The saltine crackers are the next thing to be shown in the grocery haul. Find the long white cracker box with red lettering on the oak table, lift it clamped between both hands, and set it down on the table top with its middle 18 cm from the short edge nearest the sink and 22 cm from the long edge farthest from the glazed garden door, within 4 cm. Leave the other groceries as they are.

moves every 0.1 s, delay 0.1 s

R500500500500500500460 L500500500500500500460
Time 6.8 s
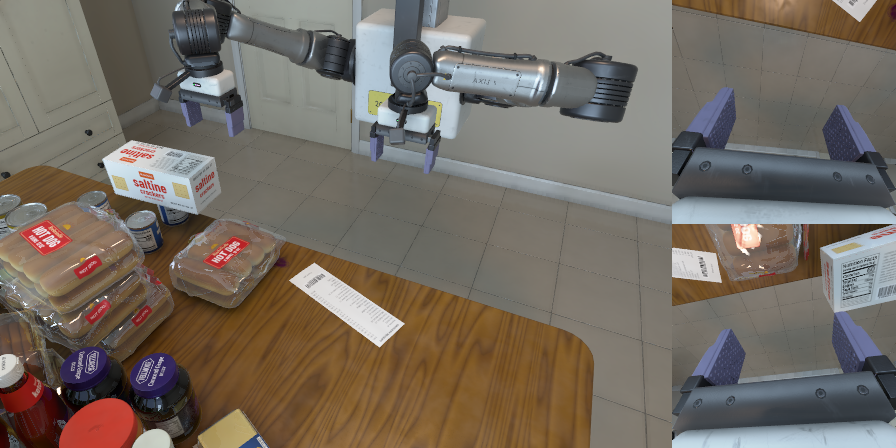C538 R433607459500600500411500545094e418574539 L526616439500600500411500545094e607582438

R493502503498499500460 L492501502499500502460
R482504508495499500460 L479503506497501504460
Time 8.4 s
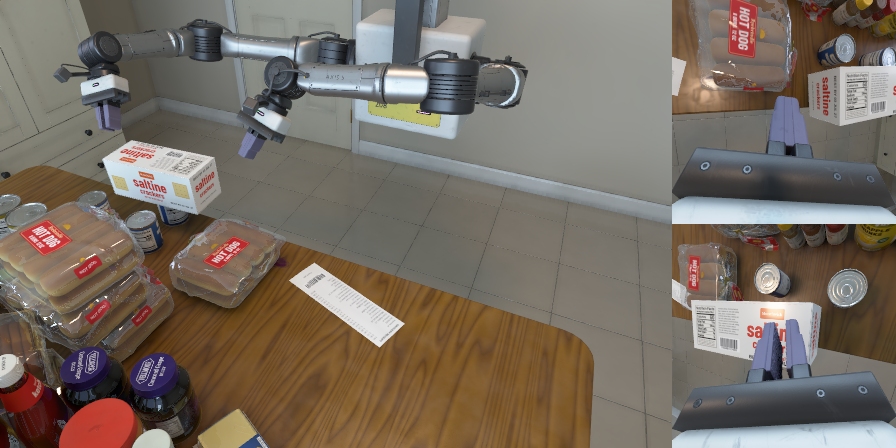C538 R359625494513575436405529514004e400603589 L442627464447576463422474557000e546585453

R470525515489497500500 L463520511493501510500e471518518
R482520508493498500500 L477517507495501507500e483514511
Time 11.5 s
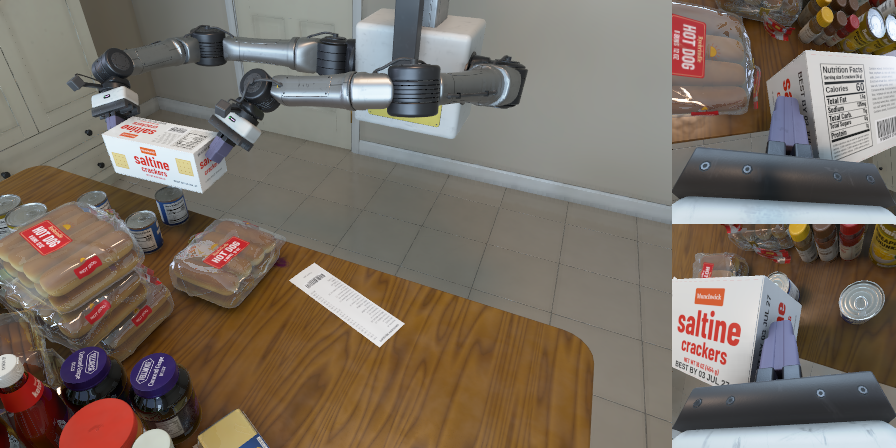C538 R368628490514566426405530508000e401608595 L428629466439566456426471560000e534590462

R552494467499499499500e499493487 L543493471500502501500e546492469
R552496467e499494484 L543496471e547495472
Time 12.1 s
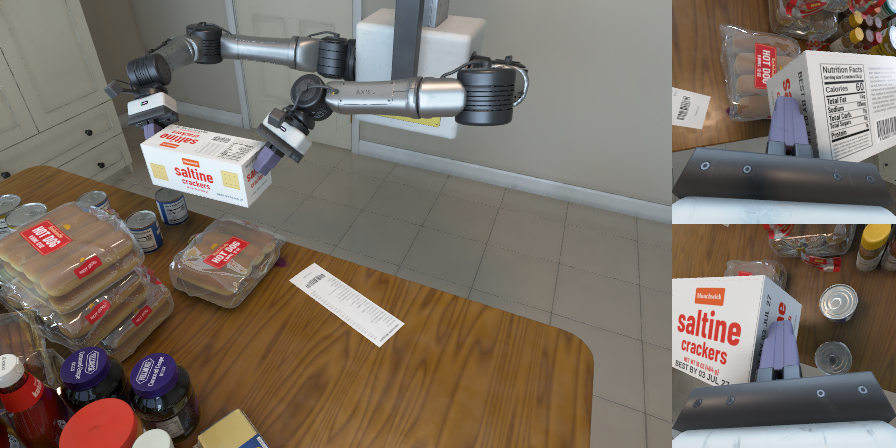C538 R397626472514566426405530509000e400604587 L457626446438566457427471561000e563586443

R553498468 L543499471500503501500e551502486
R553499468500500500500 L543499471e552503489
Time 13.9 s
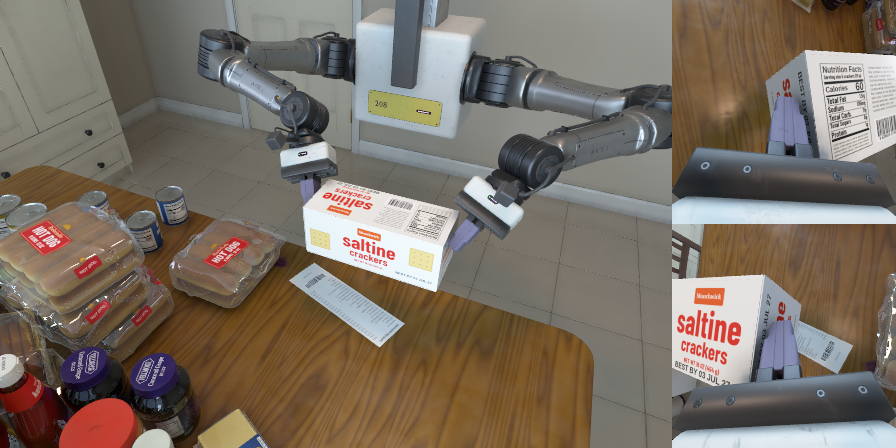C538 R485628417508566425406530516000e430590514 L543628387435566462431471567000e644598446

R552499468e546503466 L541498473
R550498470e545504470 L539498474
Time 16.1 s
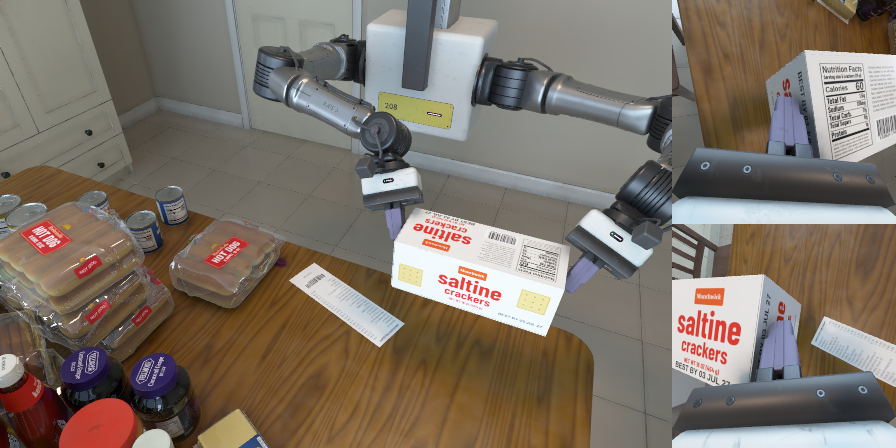C538 R520628395508566425406530516000e464592492 L578628366435566462431471566000e660604447

B501505500
hold
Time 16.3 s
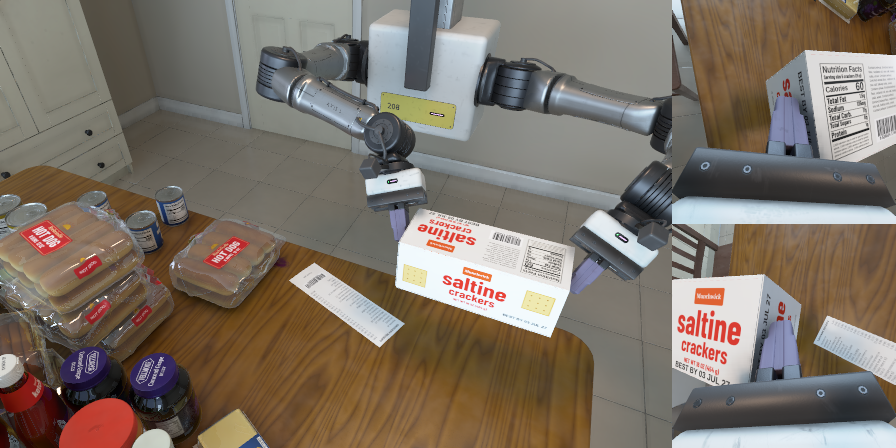C538 R522628395508566425406530516000e465592492 L580628366435566462431471566000e661604447

hold
hold
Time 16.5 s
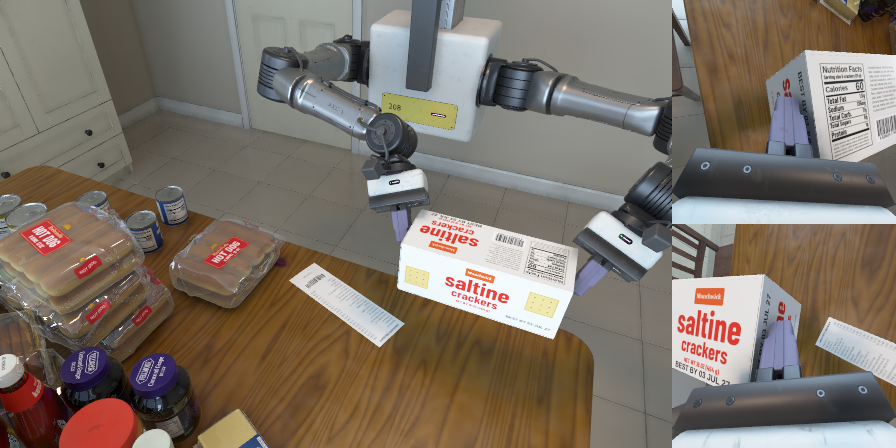C538 R522628394508565425406530516000e466592491 L580628365435566462431471566000e661604446

hold
hold
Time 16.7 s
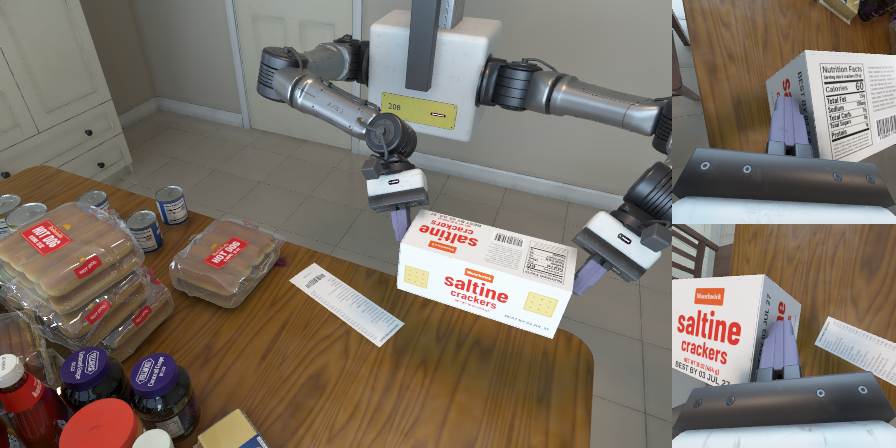C538 R522628395508566425406530516000e465592491 L580628365435566462431471566000e661604446

R506498490 L495498494
R507501481 L496501485
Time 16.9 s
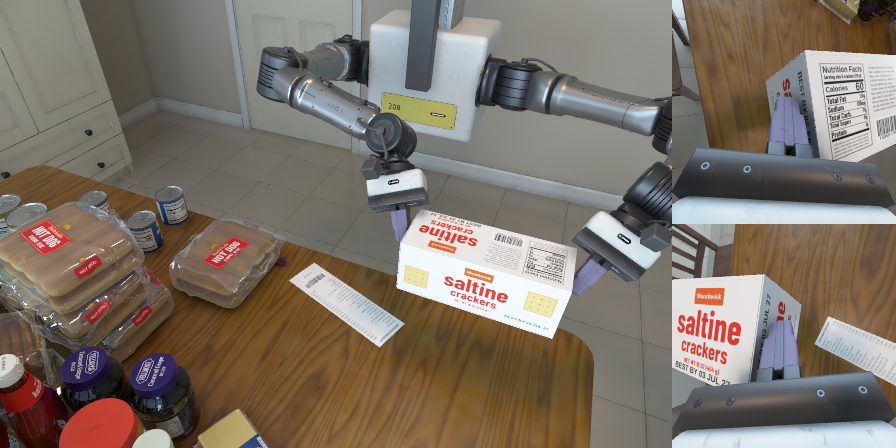C538 R522628394508566425406530516000e465592491 L580628365435566462431471566000e661604446

R508508470 L496508474
R509516462 L496516466500502501500
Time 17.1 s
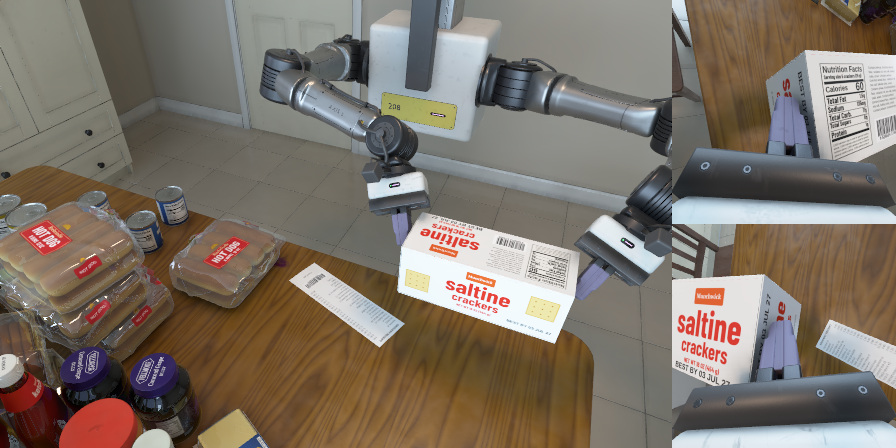C538 R522629391508566425406530516000e468593490 L580629362435566462431471566000e659604445

R509526462499500499500 L496526465
R509533467 L496533470500502501500
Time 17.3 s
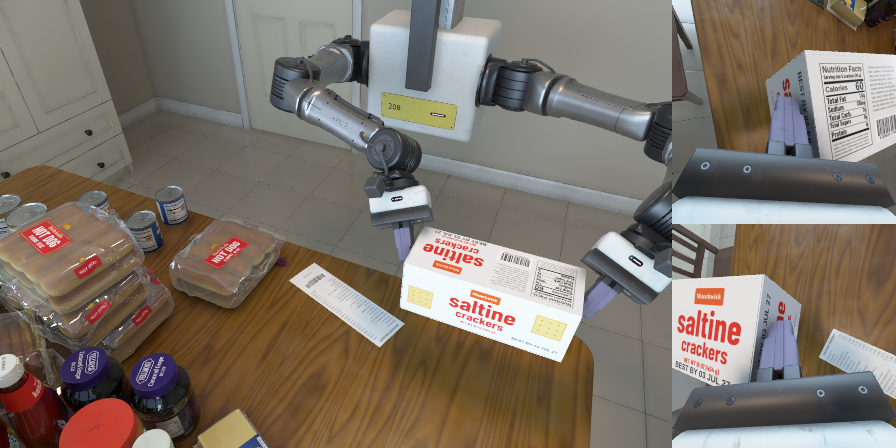C538 R523632384508566425406530516000e474598487 L581632355435566462432471567000e654606441

R509540475 L495540478
R509542481 L494543484e478519489
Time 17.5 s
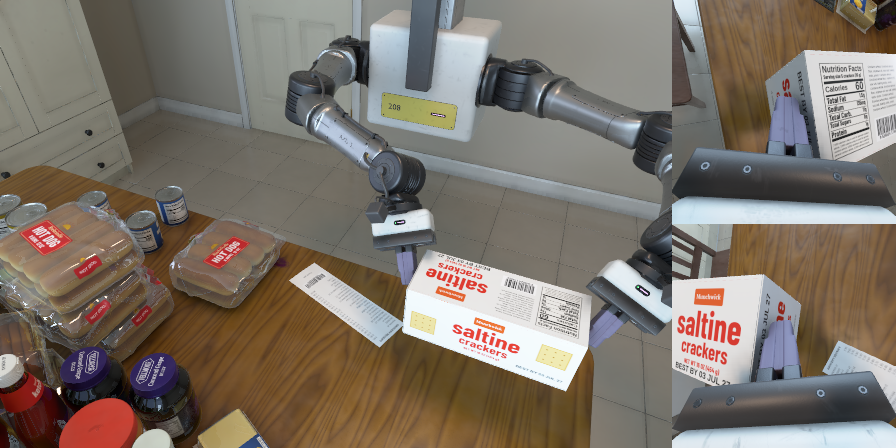C538 R523639377508566425406530517000e482605484 L581639348435566463432470567000e648609438

R508542487 L494542489
R508539491 L493538494
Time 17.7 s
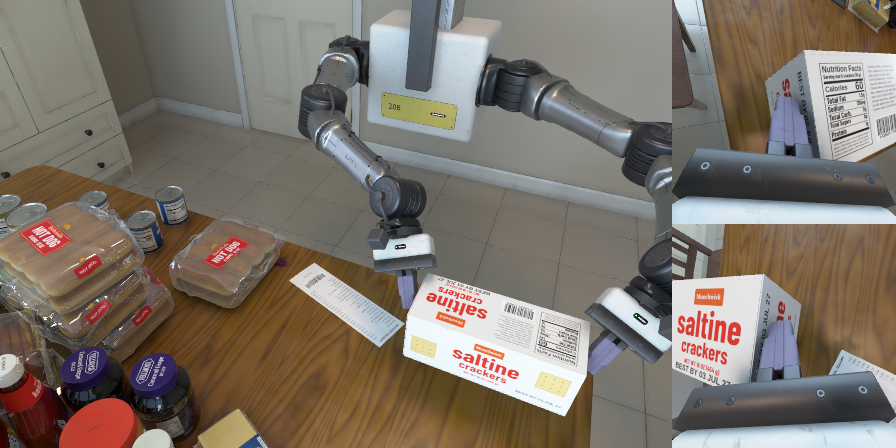C538 R524648373508566425406530517000e488612482 L582648344435566463432470567000e644614436

R507534494e520520499 L493534498
R507529497 L493530500
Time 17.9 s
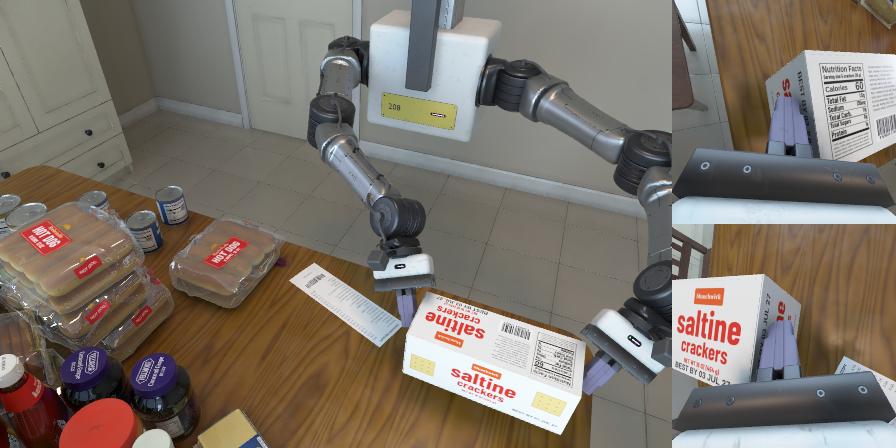C538 R524657371508566425406530517000e492618482 L582656342435566462432471567000e641618435

R507522498 L493523501
R507517498 L493517501
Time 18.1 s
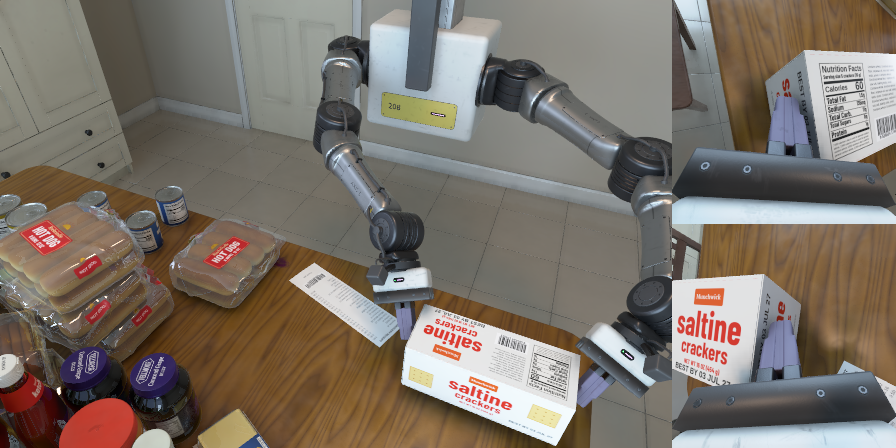C538 R524663371508566425406530517000e495621482 L582663341435566462432471567000e640621435

R507510498 L493510502
R507504499 L493505502
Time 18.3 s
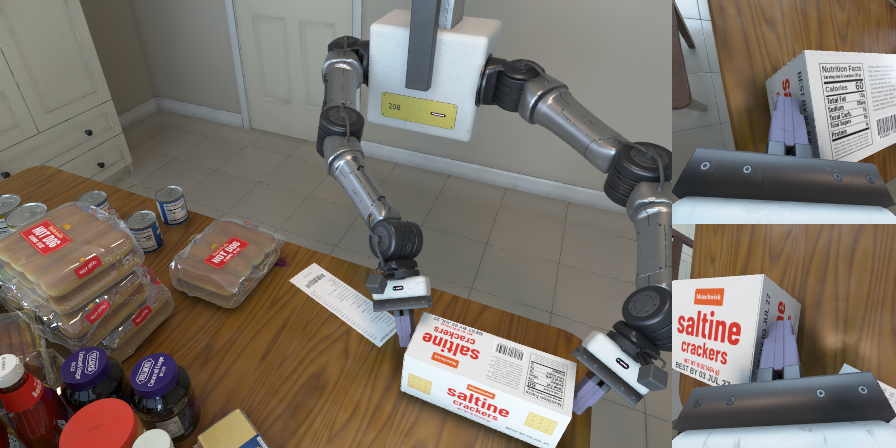C538 R524667371507566425406530517000e496624482 L582667341435566462432471567000e639623434

R506502499
R506502499500499500500
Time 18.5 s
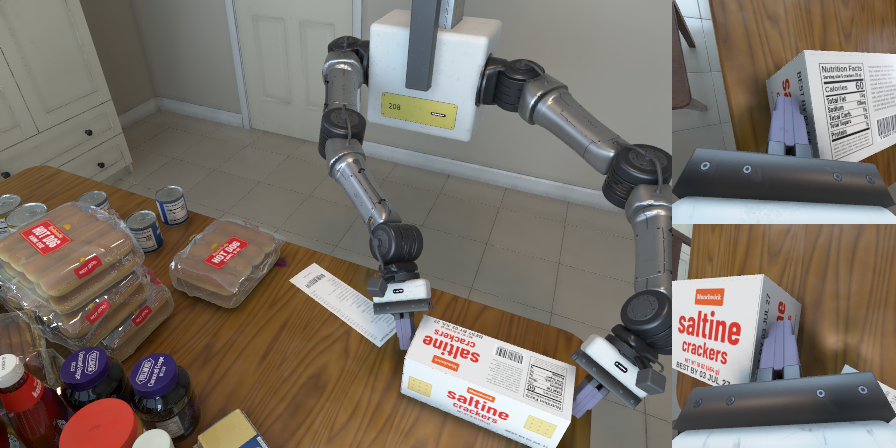C538 R524668370508565425406530517000e497624482 L582668341435566462432471567000e638624434

hold
hold
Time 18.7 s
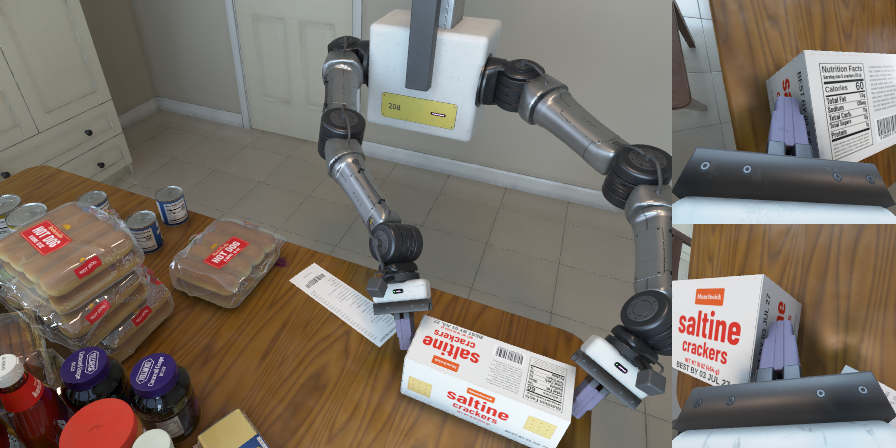C538 R524668370508566425406530517000e497624482 L582669341435566462432471567000e638624434

R501501502 L498499500
R496500506 L504498499
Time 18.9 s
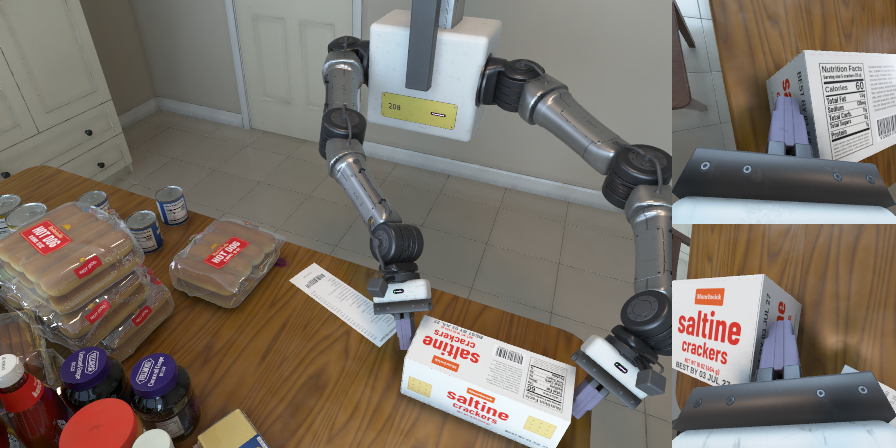C538 R524668370507566425406530517000e497624482 L582669341435566462432471567000e638624434

R491493514 L513492501
R490484521 L522483505
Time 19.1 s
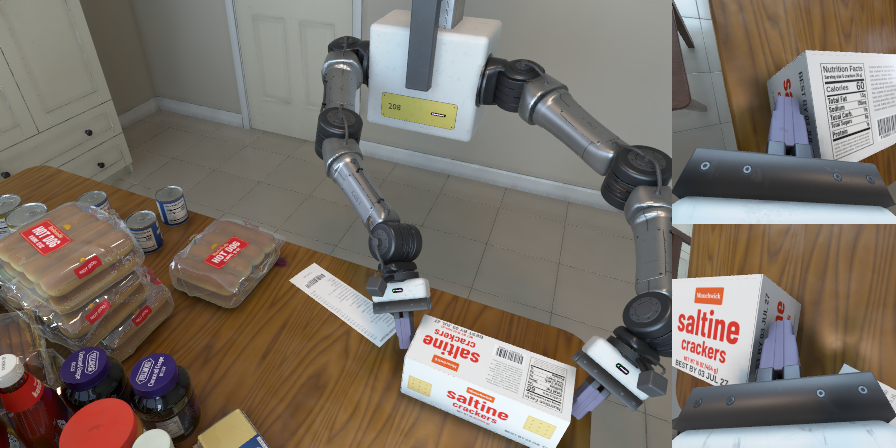C538 R523668371508565425406530516000e494624482 L582668340434565463433470568000e638624434

R498472527e457468506 L523471515
R508463530500500500540 L520463524500501500540e542476519
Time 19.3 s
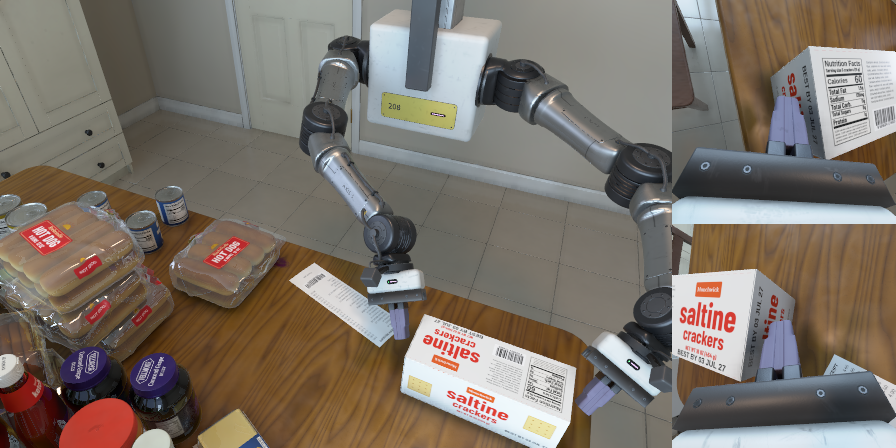C538 R521665376508565425406530516000e484620483 L587665341434565463433470568000e642623436

R516457532500500500540 L518458532500501500540e544475522
R519456532500500500540 L515457535501500500540e542478525
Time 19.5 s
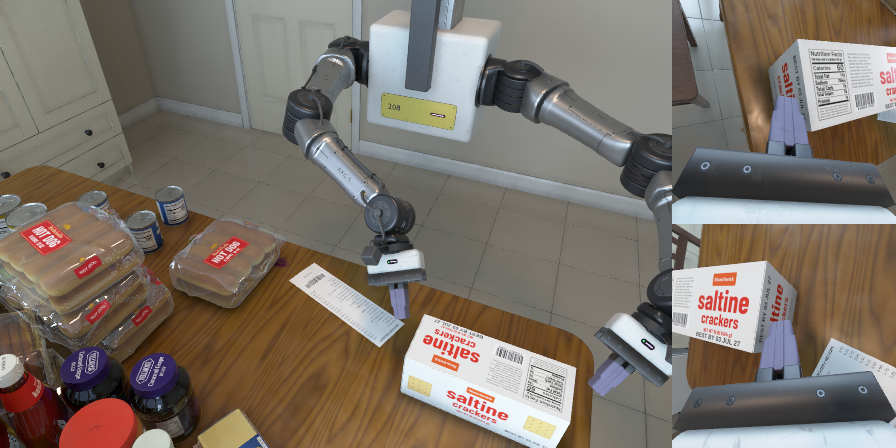C538 R523658382508565425406530516000e477612485 L591658346434565463433470568000e650618439

R521455532500500500540 L513456537501500500540e537481526
R521456531501500500540 L511457536500500500540e533484526
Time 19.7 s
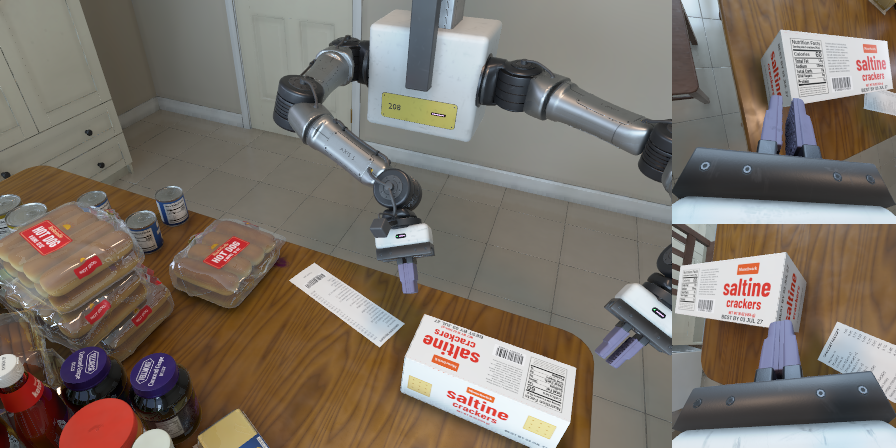C538 R527649388508565424406530515003e473605486 L594649353434565463433470568013e659614444

R518465524501500500540 L508466529500501500540
R512477515500500500540 L505478520501501500540
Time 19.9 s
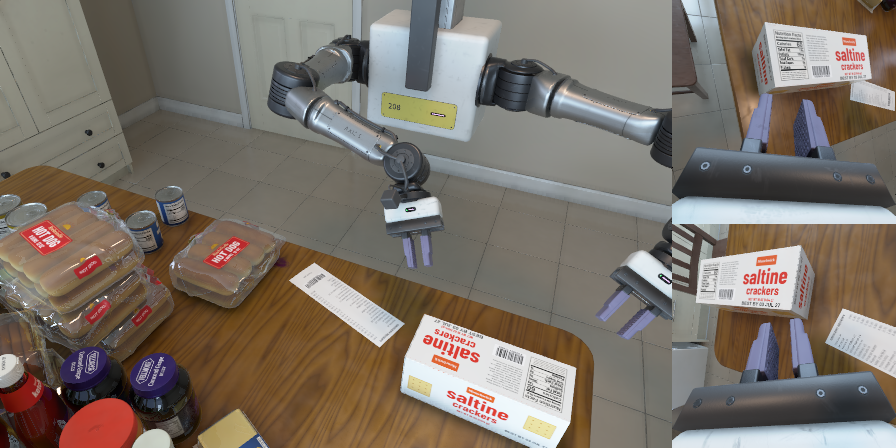C538 R530642394508565424406530515016e471598488 L596642359434565463433470568026e666610450

R506489507500500500540 L502489509501500501540
R501495502500500500540 L500496503500500501540
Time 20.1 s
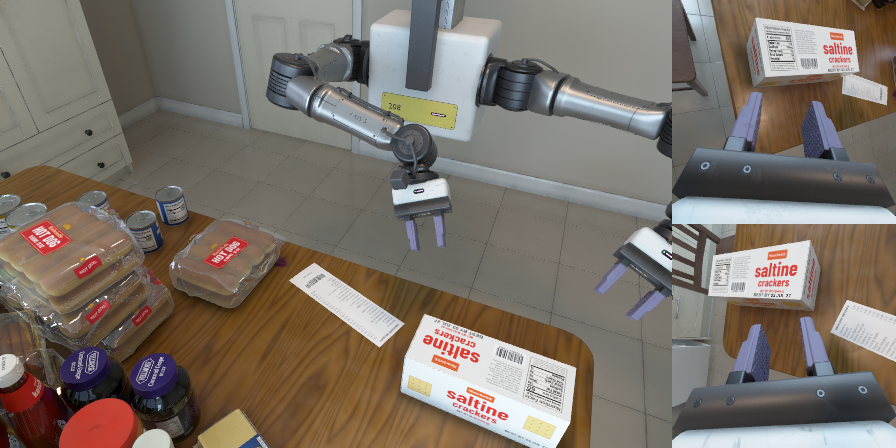C538 R534635399509565425406530516039e471594489 L598635365434565464433470568049e670609453

R500499500500500500540 L499500500500500500536
R500500500500500500537
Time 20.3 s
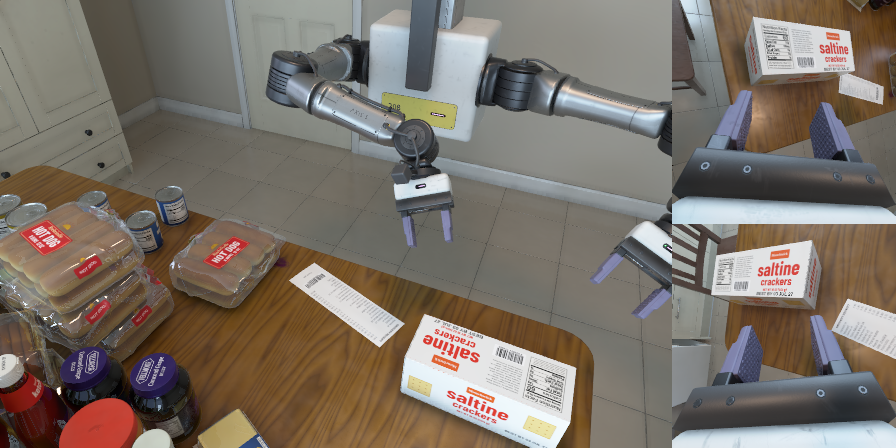C538 R534634399508565425406530516057e471594489 L598633366433565464433469568067e670609453

L500500500
hold
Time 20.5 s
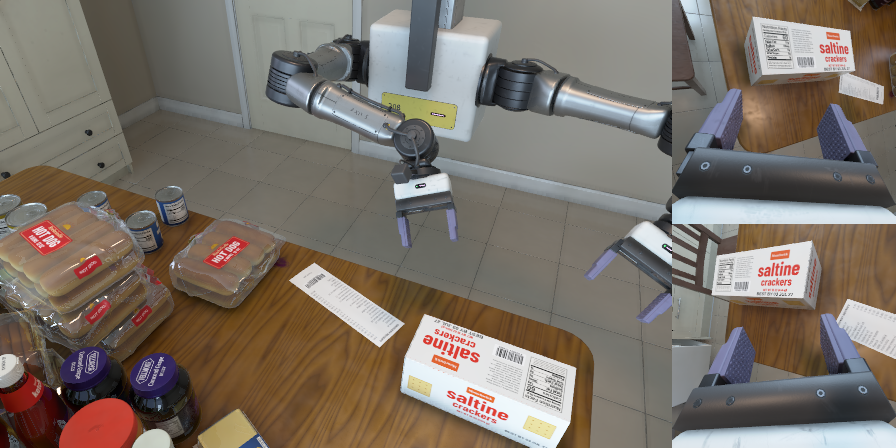C538 R534634399508565425406530516075e471594489 L598634366434565464433470568085e670609453

hold
hold
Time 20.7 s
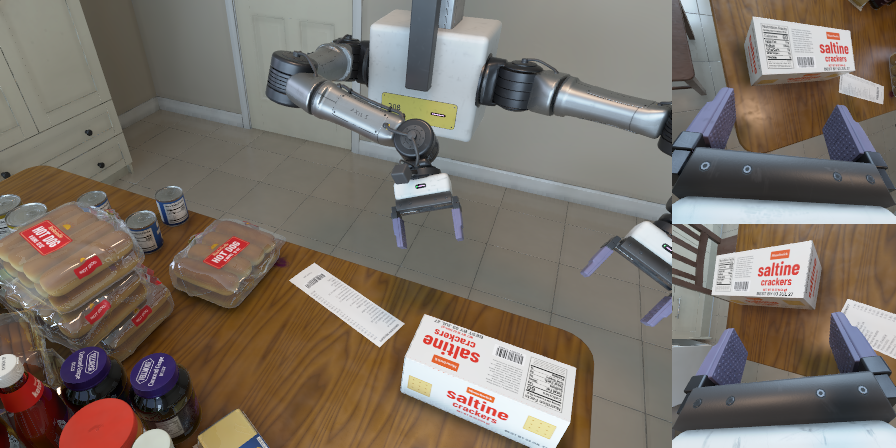C538 R534634399508565425406530516093e471594489 L598634366434565464433470568094e670609453

hold
hold
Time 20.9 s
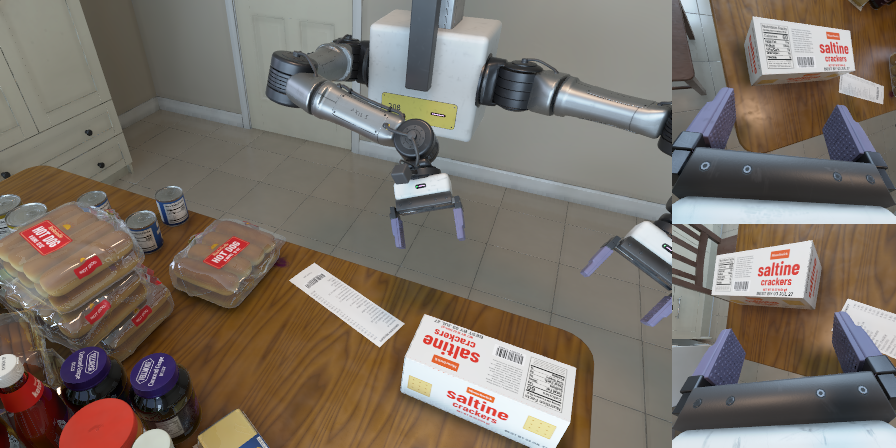C538 R534634399508565425406530516094e471594489 L598634366434565464433470568094e670609453

hold
hold
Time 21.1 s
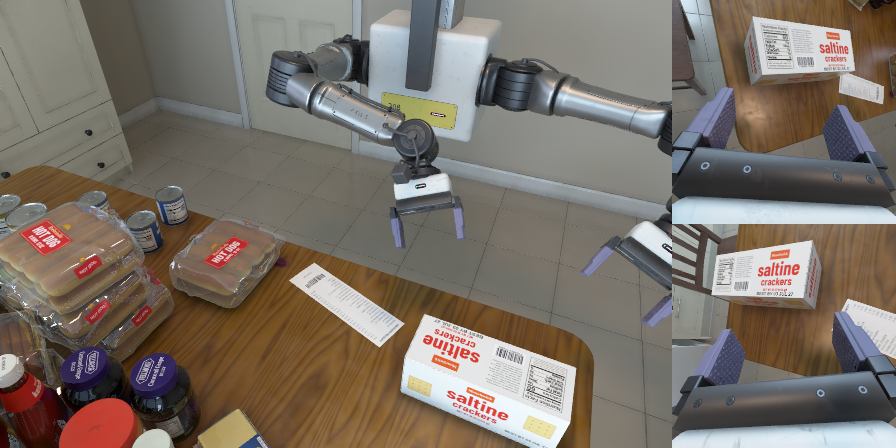C538 R534634399509565425406530516094e471594489 L598634366434565464433470568094e670609453

hold
hold
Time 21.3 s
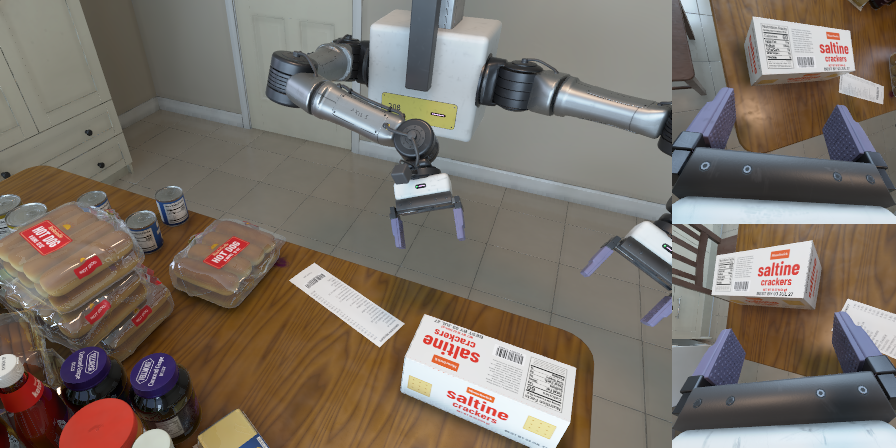C538 R534634399509565425406530516094e471594489 L598634366434565464433470568094e670609453

hold
